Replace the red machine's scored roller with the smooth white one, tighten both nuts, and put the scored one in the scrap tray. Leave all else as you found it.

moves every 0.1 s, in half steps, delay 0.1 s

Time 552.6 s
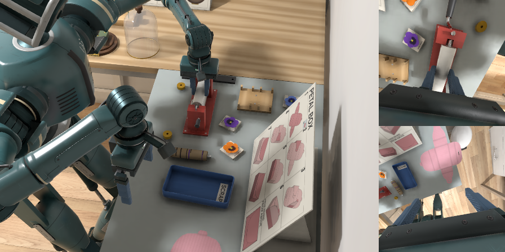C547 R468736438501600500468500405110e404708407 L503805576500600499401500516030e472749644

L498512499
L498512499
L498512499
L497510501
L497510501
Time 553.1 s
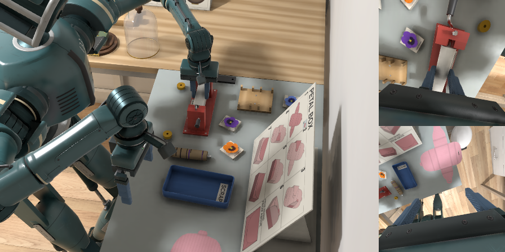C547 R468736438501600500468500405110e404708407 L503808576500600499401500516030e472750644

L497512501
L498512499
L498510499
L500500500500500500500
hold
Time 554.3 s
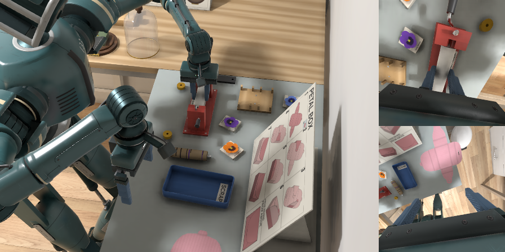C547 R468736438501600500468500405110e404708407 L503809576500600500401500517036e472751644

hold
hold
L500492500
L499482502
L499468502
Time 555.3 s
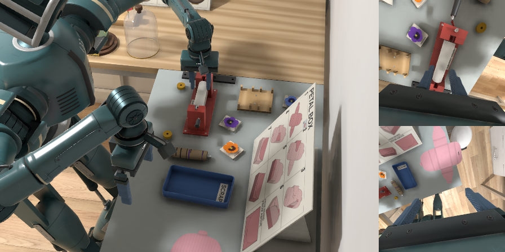C547 R468736438501600500468500405110e404708407 L504797580500600500400500500038e468745648

L516470586499410502500
L517482588499406502500
L517500588500406500500
L517518584500408500500
L514544579500412500500
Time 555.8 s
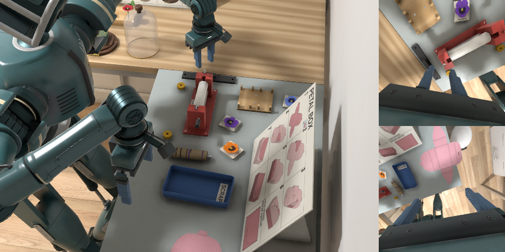C547 R468736438501600500468500405110e404708407 L507793602500600500431500428038e454738656

L512568569500420500500
L509586549500438500500
L504588527500460500500
L502570511500478500500
L500546504500490500500
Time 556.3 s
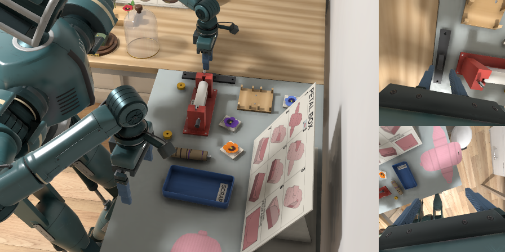C547 R468736438501600500468500405110e404708407 L510812616500600500481500402038e451738657

L500522500
hold
hold
hold
L500506500e500512500
L502514501
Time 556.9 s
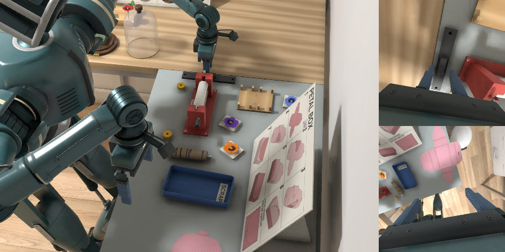C547 R468736438501600500468500405110e404708407 L510816616500600500483500401038e451739657

L502520501
L500520500
L498520499
L500514500
L500508500
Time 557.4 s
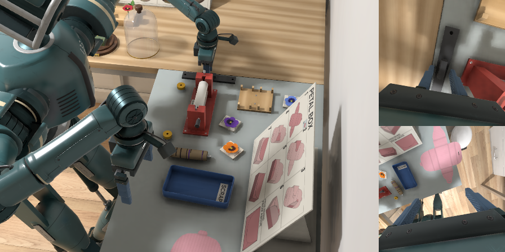C547 R468736438501600500468500405110e404709408 L510821616500600500483500401038e452741657

hold
hold
hold
L500498500501500498470
hold
hold
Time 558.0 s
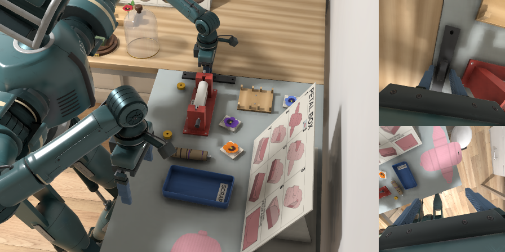C547 R468736438501600500468500405110e404709408 L510821616500600500483500401031e452741657

hold
hold
hold
L501498498
L501494498
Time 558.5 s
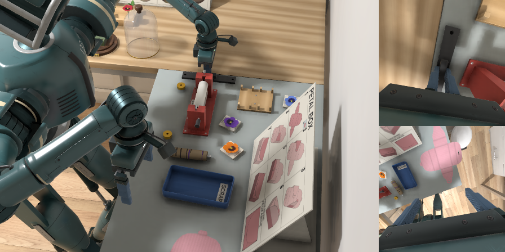C547 R468736438501600500468500405110e404709408 L510821616500600500483500401015e452741657

L500488500
L500482500
L500470500
L501454498
L498432493500508500500
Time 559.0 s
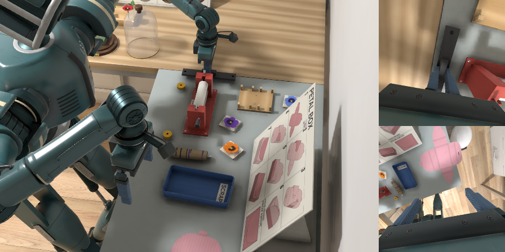C547 R468736438501600500468500405110e404709408 L510815616501600500483500401015e451740657

L496410481502522501500
L495400464502542501500
L491406447502562501500
L487426433500578500500
L486444421499588502500
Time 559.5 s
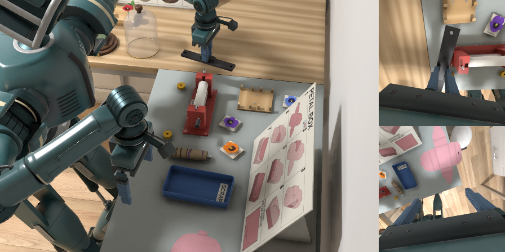C547 R468736438501600500468500405110e404709408 L508792605501600500443501418015e453740656

L486462415501594503500
L484478414502598501500
L483494416500598500500e558522462
L484508419500594500500e553522463
L486516430500580500500e547520462
